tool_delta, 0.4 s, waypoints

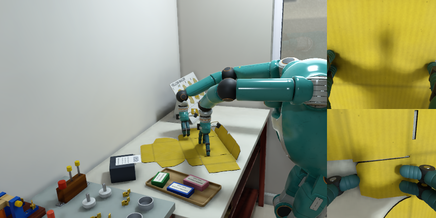R 81 684 1600, 2 99 -16, 10 -16 -98, 51, tips 0 -37 132, 12 30 131, -12 31 131. L 172 676 1410, -4 100 1, 9 1 -100, 126, tips 0 76 145, 12 -73 147, -12 -74 147. Base. Camera 693, -2 30 95, 100 7 0

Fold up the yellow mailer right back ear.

R498529467498501500485t500515495i500500499m500500499 L504504519496500502492t500484506i500522506m500500500 B500500500
